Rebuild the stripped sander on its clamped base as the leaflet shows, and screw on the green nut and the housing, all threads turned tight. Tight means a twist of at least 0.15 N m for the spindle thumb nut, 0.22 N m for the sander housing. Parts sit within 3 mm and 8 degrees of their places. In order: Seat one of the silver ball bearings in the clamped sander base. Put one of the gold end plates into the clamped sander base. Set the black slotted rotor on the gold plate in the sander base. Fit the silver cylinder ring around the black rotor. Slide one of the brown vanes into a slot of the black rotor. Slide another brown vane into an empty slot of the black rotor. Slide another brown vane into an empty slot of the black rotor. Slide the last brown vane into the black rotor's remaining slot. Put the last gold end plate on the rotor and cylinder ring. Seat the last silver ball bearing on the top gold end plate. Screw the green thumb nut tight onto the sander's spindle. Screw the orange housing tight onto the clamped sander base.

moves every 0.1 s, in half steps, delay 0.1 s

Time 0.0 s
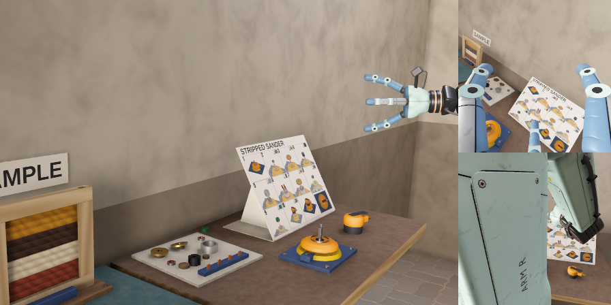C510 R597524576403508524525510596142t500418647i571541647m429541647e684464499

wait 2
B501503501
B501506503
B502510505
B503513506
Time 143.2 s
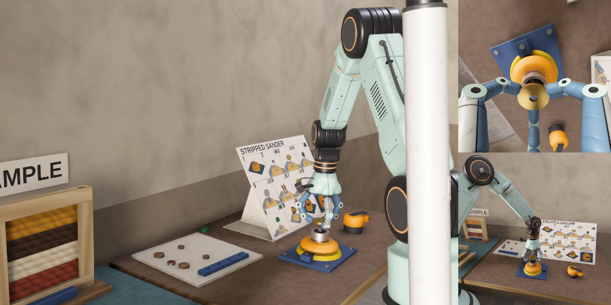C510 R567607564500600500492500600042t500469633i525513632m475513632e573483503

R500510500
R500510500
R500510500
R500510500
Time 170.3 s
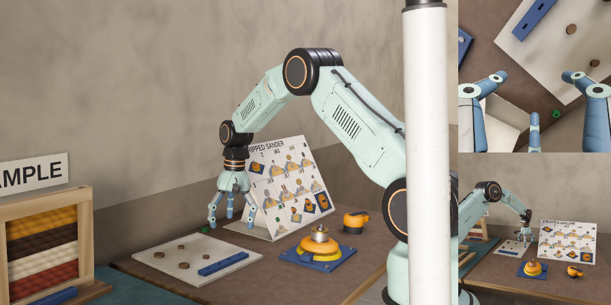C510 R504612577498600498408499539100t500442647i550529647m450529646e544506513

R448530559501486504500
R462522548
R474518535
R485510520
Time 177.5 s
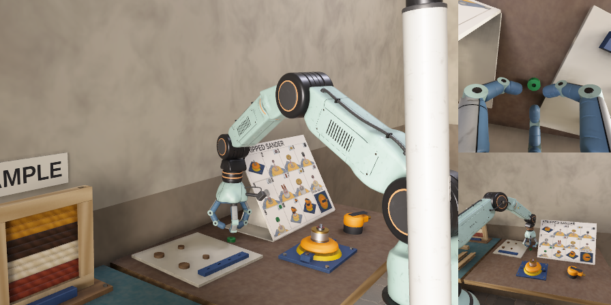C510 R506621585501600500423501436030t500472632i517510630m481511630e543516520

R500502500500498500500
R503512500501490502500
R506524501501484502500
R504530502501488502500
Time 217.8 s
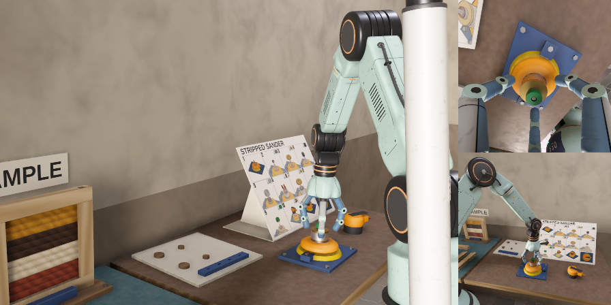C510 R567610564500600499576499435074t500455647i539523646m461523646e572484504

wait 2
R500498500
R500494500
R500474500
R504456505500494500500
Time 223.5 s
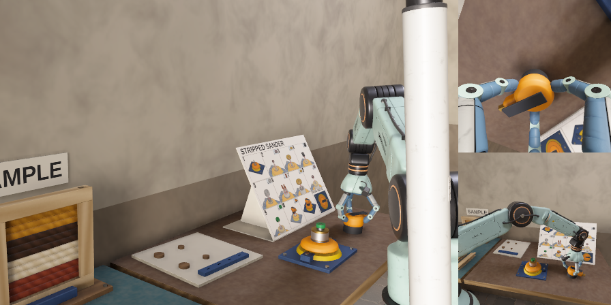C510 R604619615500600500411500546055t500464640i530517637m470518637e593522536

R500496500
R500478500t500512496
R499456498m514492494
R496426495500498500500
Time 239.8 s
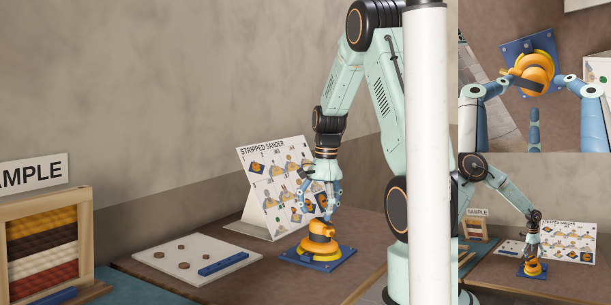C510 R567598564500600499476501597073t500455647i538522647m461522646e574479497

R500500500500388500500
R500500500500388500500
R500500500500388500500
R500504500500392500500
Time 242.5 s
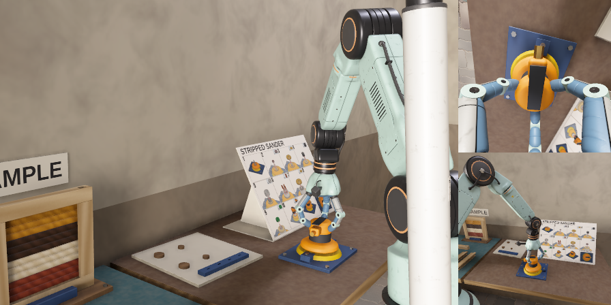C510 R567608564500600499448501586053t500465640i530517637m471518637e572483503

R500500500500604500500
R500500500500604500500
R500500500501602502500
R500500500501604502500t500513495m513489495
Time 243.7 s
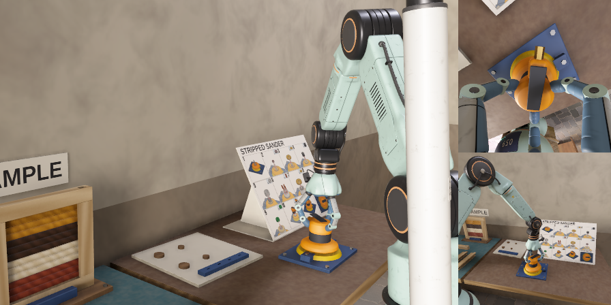C510 R567608564500600499597500477053t500465640i529517637m470517637e573483503

R499500498500576500500
R500500500500552500500t500514494i486491494
R500500500502536499500
R498500501502528499500
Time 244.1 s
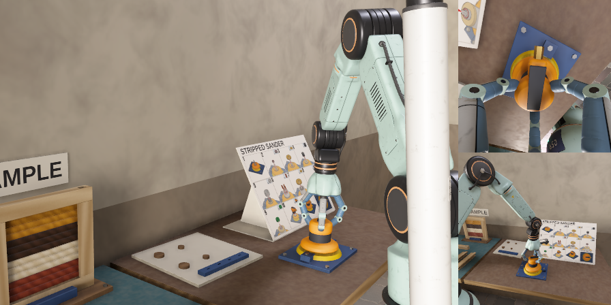C510 R567608564500600499573500432053t500465640i530516637m470518637e573483503

R498500501500526500500
R500500500500528500500i484493493m512488495
R500500500502528499500
R500500500502526499500m511487496
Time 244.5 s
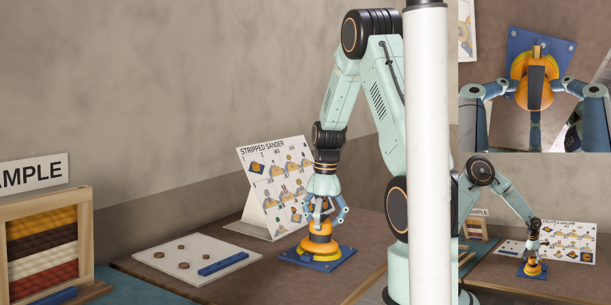C510 R567608563500600500558500419053t500465640i531516638m471518637e573483503

R500500500500516500500
hold
hold
Ri483494494m510486495
hold
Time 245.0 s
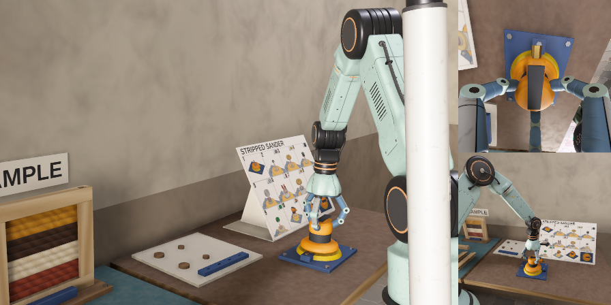C510 R567608563500600499551500414053t500465640i531516638m471518638e573483503

R501502502
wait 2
R498502501500512500500t500517492i481493492m512484494
R498502501500520500500
R500502500502520499500i480493492
R500502500502514499500t500517492m513483493
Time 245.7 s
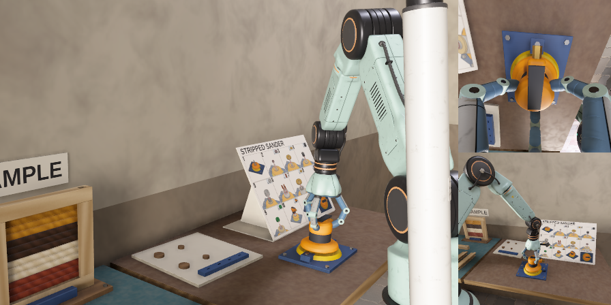C510 R567608563499600499546500411052t500465640i530516638m471518638e573483503

R500502500499508498500
hold
R500502500500504500500
hold
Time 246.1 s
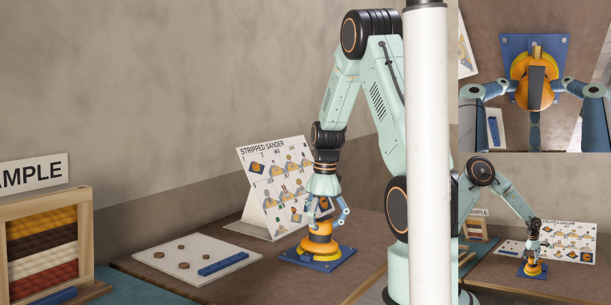C510 R567608563500600499541499409052t500465640i530516638m471518638e572483503

hold
Rt500513495i485495495m511490496
Rt500505498i495498498m503495499
Rt500499502i501500502m499500502
Rt500497504i502501504m497501504
Rt500497505i504502507m496502507
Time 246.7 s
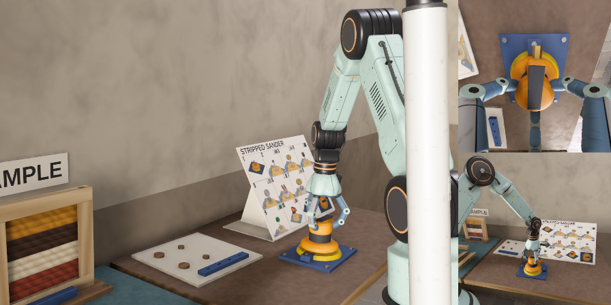C510 R567608563500600499540499408056t500464641i532517639m470519639e573483503

Rt500485506i514509508m485508508
Ri512508505m487507505
Rt500489501
hold
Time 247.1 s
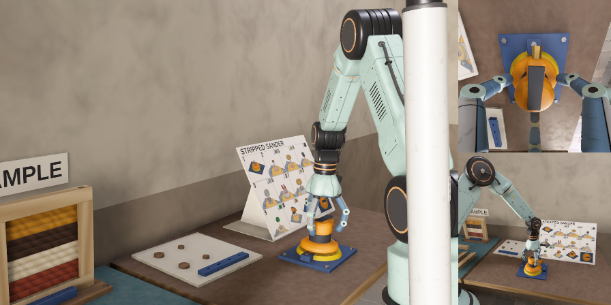C510 R567608563500600499540499408084t500450648i544524647m457526647e572483503

Rm499500500
hold
R500496500
R500492500
R500476500
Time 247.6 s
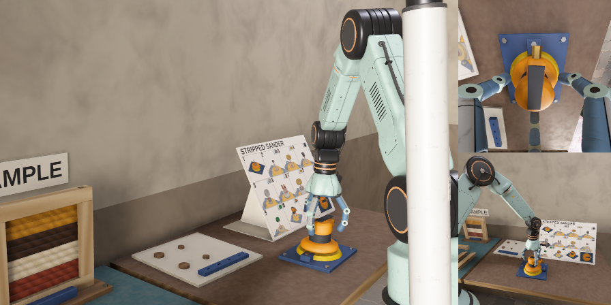C510 R567608563500600499540499408088t500448647i545525647m455526647e573483503

R500456500503500500500
R500434500508500501500
R500420497518500503500
R501418494540500508500
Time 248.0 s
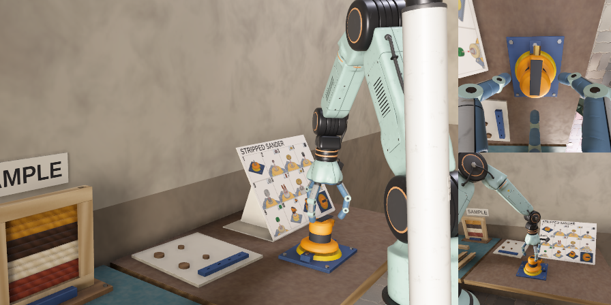C510 R567596564499600504540504408088t500448647i545525647m455526647e573479497

R501428492557500512500i500501500
R501438492560500513500
R501448494551500512500
R502458499536500506500
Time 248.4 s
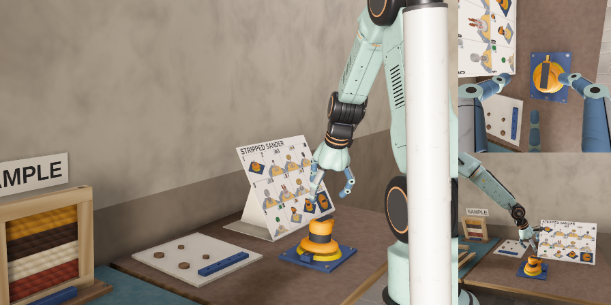C510 R567581563491590543538543418088t500448647i545526647m455526647e577468474

R503466500523500502500
R500480500510500502500
hold
R500500500500500500500
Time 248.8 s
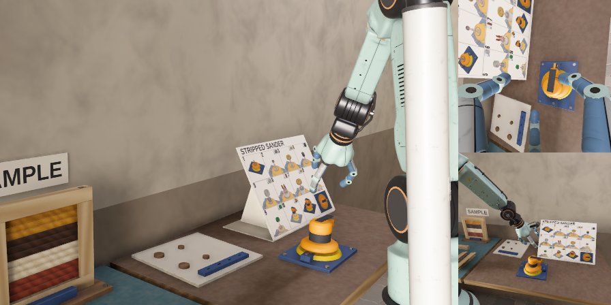C510 R567575563490583555536555425088t500448647i545526647m455526647e578466463

hold
hold
hold
hold
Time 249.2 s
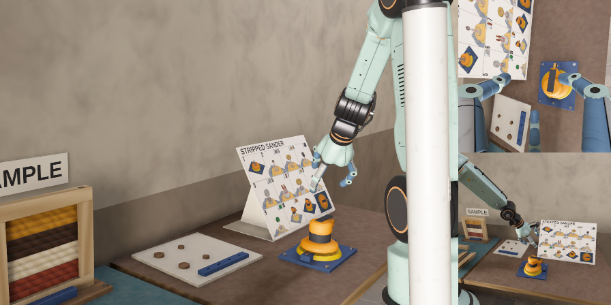C510 R567575563490583555536555425088t500448647i545526647m455526647e578466463

hold
hold
hold
hold
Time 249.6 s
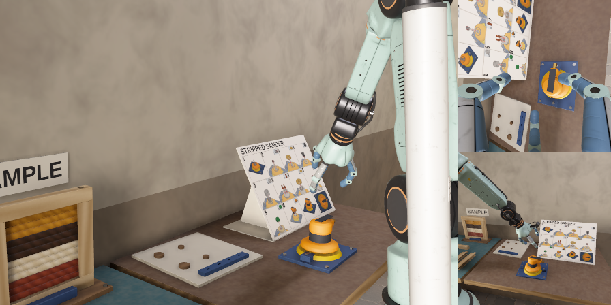C510 R567575563490583555536555425088t500448647i545526647m455526647e578466463

done
